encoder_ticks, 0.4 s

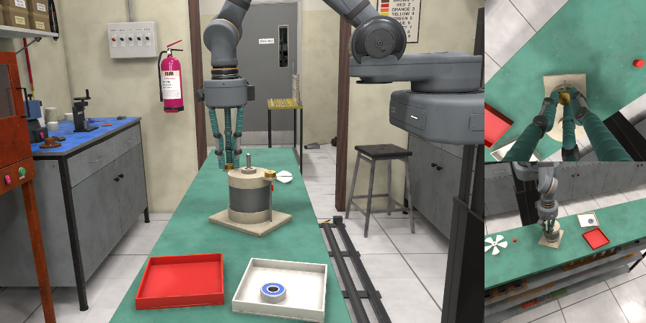R joints -6 13 33 118 -10 34 162, 543 -31 1000, -1 -1 -100, 4 -100 1, 23. Torso joints 885. Base. Camera 458 898 1232, 6 -97 -24, -100 -5 -3
1984,2200,2429,3385,1939,2434,3894,23,885,0,0,2048

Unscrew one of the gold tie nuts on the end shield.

2034,2130,2429,3385,1946,2439,3562,14,885,0,0,2048
